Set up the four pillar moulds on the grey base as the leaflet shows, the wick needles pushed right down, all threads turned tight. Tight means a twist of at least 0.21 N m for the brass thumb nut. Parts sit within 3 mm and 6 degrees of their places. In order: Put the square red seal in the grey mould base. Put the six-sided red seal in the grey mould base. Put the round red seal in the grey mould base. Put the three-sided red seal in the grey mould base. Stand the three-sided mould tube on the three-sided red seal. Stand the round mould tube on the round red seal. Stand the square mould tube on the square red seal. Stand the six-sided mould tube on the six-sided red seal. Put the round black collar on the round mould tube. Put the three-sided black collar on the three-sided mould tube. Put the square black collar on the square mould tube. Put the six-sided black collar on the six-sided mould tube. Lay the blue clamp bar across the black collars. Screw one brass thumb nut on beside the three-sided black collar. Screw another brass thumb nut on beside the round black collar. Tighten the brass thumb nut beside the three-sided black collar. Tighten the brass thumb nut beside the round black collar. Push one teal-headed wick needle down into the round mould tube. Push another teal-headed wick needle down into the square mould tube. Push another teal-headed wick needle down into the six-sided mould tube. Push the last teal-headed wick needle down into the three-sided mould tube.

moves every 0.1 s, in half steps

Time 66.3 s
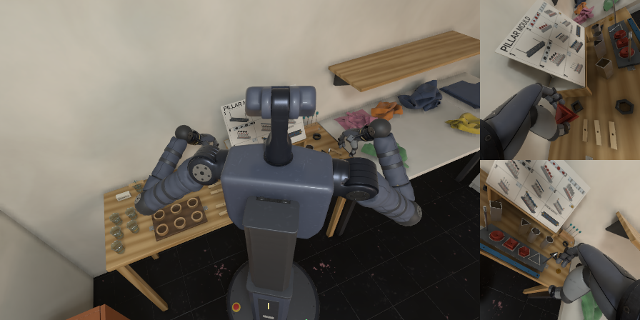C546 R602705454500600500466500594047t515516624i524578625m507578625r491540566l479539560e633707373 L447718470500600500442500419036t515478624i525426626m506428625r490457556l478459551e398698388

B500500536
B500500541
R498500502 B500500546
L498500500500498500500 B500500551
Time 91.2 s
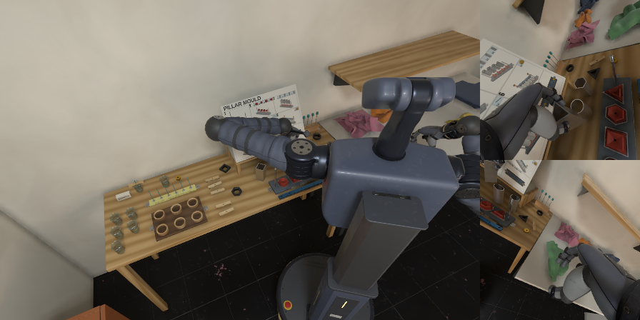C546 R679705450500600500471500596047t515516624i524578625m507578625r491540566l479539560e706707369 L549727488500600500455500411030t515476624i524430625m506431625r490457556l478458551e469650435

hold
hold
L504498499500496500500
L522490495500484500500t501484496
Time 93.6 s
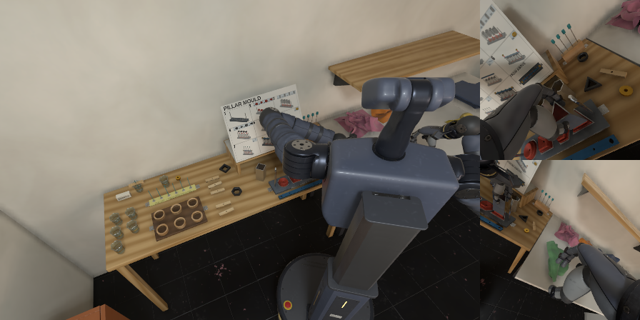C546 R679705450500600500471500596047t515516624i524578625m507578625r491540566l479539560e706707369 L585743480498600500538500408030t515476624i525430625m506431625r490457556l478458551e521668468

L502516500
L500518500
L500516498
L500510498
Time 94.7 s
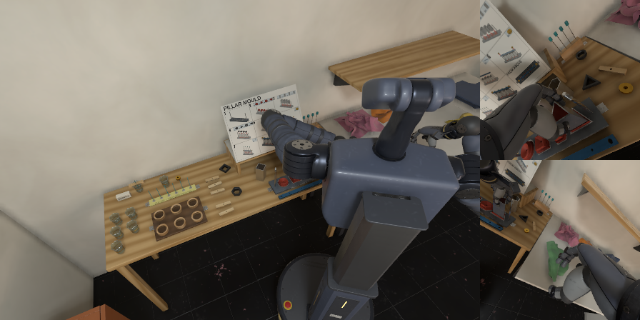C546 R679705449500600500471500596047t515516624i524578625m507578625r491540566l479539560e706707369 L586747480497600500538501408032t515477624i525429625m506430625r490457556l478458551e522670467

Lt500503500i500497500m500497500
Lt500503500i499496500m500496500
L498498500t500508500i500492500m500492500r500501502l500501501
L494474501500504500500t500510500i499488500m501487500r501503503l501503503
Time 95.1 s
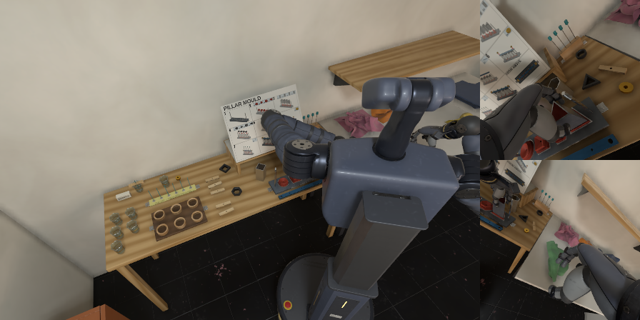C546 R679705450500600500471500596047t515516624i524578625m507578625r491540566l479539560e706707369 L585747480497600499538500407044t515482624i525422625m506424625r490458557l478458551e522670467

L489450506500512500500i499492500m501491500r500502506l500501504
L474448514500526498500i499497500r500501504l501502504e447448497
L460458519500540498500r500500503l500501506
L452468521500548498500r500500502
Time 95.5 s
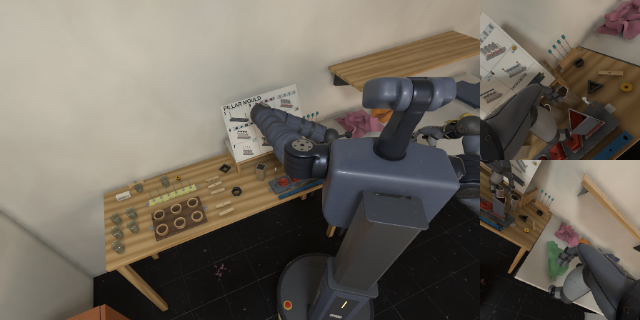C546 R679705450500600500471500596047t515516624i524578625m507578625r491540566l479539560e706707369 L579736483498600500516500401057t515489624i524417625m507417625r490460562l478461557e511661466

L451480523500550498500r500500502
L453490525500550498500r500500502
L453500525500550498500r500500502e419470454
L453508523500548498500r500500502e429476453
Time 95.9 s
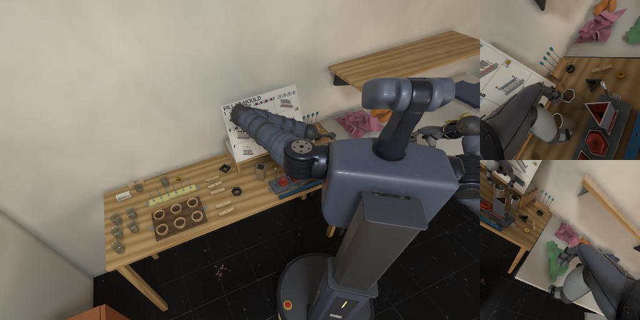C546 R679705450500600500471500596047t515516624i524578625m507578625r491540566l479539560e706707369 L569735488499600500478500402057t515489624i524417625m507417625r490460564l478461559e492654457

L455516524500548498500r500500502l501500500e440482456
L455522524500548498500
L457526522500546498500
L468524516500534498500e474506475
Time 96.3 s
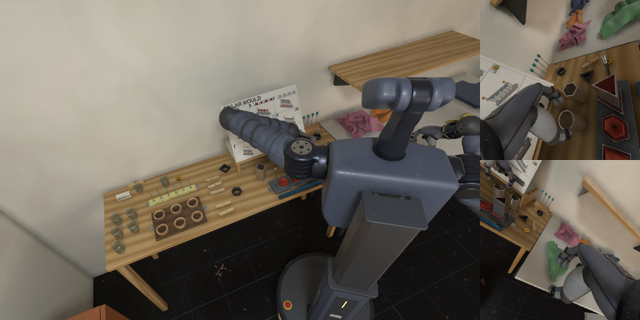C546 R679705450500600500471500596047t515516624i524578625m507578625r491540566l479539560e706707369 L559740493500600500447500415057t515489624i524417625m507417625r490460566l479461559e482651449

L479524511500522498500
L491516505500512500500
L496506503
L500502500500502500500
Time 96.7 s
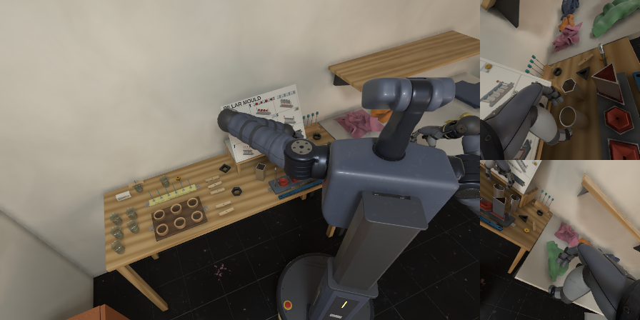C546 R679705450500600500471500596047t515516624i524578625m507578625r491540566l479539560e706707369 L557743494500600500440500420057t515489624i524417625m507417625r490460566l479461559e480652448

hold
hold
hold
L500522498
L500542498
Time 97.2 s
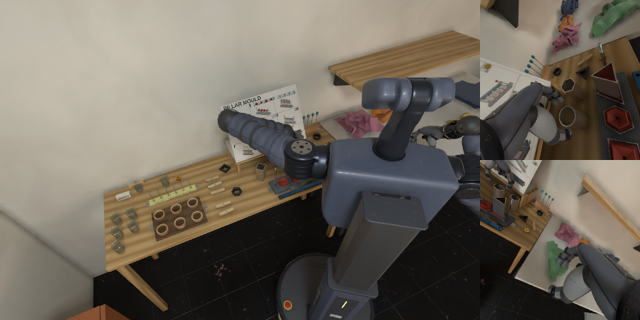C546 R679705450500600500471500596047t515516624i524578625m507578625r491540566l479539560e706707369 L557745494500600500440500420057t515489624i524417625m507417625r490460566l479461559e480653448

L500546500
L500536500
L500520500
L500508498
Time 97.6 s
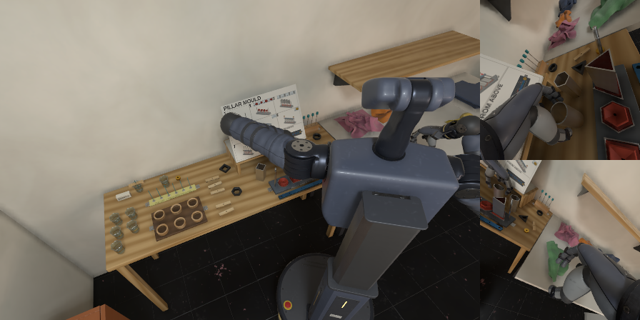C546 R679705450500600500471500596047t515516624i524578625m507578625r491540566l479539560e706707369 L557752494500600500440500420057t515489624i524417625m507417625r490460566l479461559e482658449

L500502500
hold
hold
Lt500495500i500504500m500504500
Lt500489500i500512500m500511500
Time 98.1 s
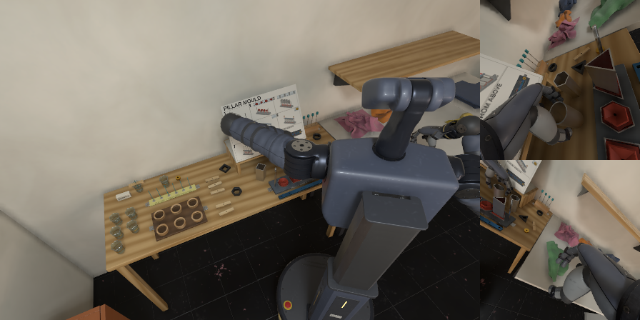C546 R679705450500600500471500596047t515516624i524578625m507578625r491540566l479539560e706707369 L557753494500600500440500420056t515488624i524418625m507417625r490460566l479461559e482658449

Lt500494500i500508500m500508500
Lt501492500i500503500m500503500r500500499
Lt502482497i499506499m499505499r500500497l500500498
Lt503471492i499512497m499511496
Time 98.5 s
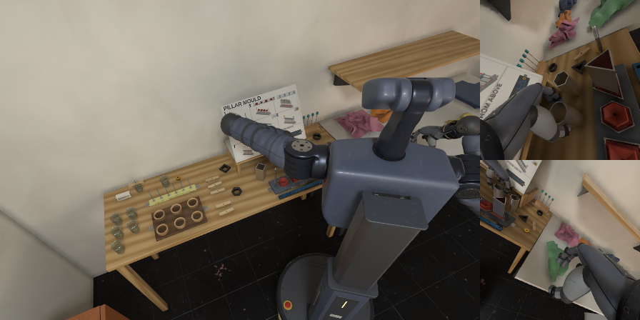C546 R679705450500600500471500596047t515516624i524578625m507578625r491540566l479539560e706707369 L557753494500600500440500420041t515480624i524424625m506424625r490460565l479461559e482658449

Lt502471492i499515497m499513496r500500497l501500497
L500496500t502471491i498518496m500516495r500500497
L500468500l501499497
L500434500t503473492i498516497m500515496r500500497
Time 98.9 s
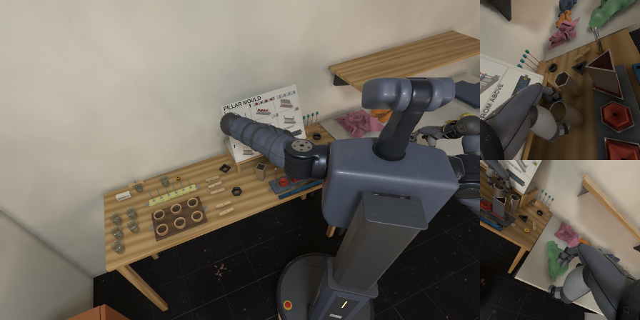C546 R679705450500600500471500596047t515516624i524578625m507578625r491540566l479539560e706707369 L557750494500600500440500420039t515479624i524425625m506425625r490460561l479461556e481657448

L500404498t502475493i498514497m500513497l500500498
L500390498t502477494i499513497m500512497r500499497l500500498
L502404498t502479495i499511498m500510498l500500498
L502432498t502481495r500499498l500499498
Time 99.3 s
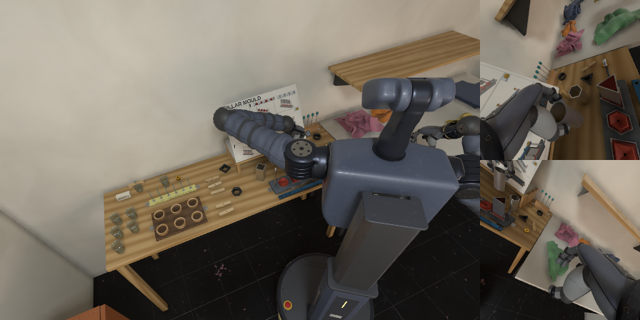C546 R679705449500600500471500596047t515516624i524578625m507578625r491540566l479539560e706707369 L557729494500600500440500420039t514479624i524426625m506425625r490459558l479460553e476646444

L500464500t502483496i498510498m500509498r499499498
L500486502t502484497i498509499l500499499
L500496502m500508498r499499499l500499499
Lt501482496r500498499
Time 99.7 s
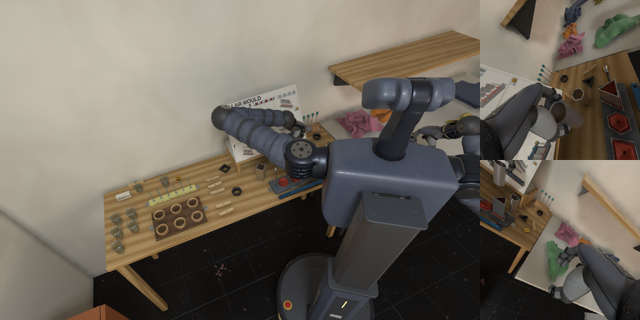C546 R679705450500600500471500596047t515516624i524578625m507578625r491540566l479539560e706707369 L557724494500600500440500420040t515480624i524426626m506425625r490458556l478459551e475644443

Li499509498l500499499
Lt501483496
hold
hold
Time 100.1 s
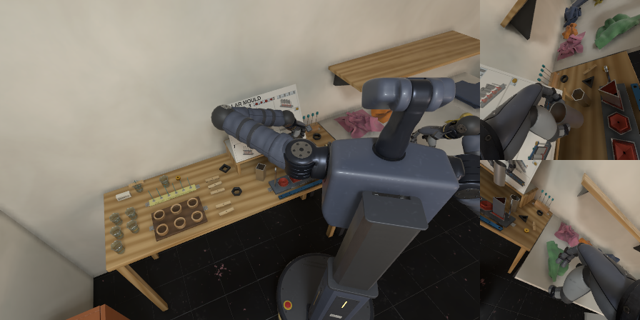C546 R679705450500600500471500596047t515516624i524578625m507578625r491540566l479539560e706707369 L557724494500600500440500420039t514480624i524426625m506425625r490457556l478458551e475644443

Lt502481495i499510498m500509497 B500500503
Lt502480495 B500500512
B500500526
L496500498t502479495i499511498m500510497 B500500540
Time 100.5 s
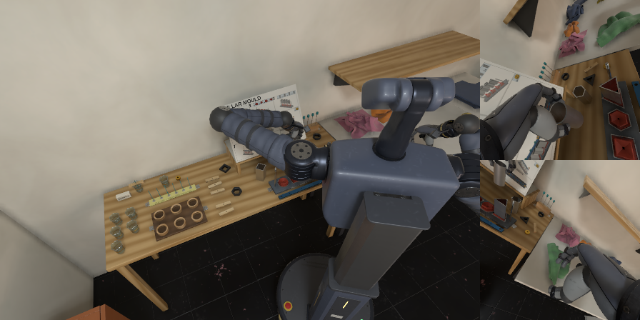C546 R676705453500600500467500595047t515516624i524578625m507578625r491540566l479539560e706707373 L553724493500600500443500418039t514480624i524426625m506425625r490457556l478458551e473644439

R496498500 B500500551
Lt502478495 B500500561
R496500500 Li498511498 B500500568
L498498498 B500500573
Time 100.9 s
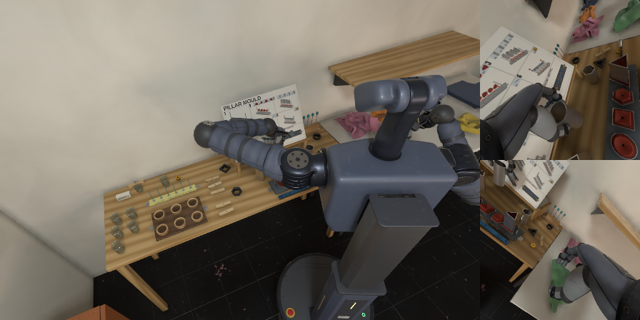C546 R658705467500600500451500587047t515516624i524578625m507578625r491540566l479539560e702707394 L529724484500600500458500409039t514479624i524426625m506425625r490457556l478458551e460644416

L498498498500498500500 B500500575
R500498500 Lt502479495 B500500575
B500500572
B500500566
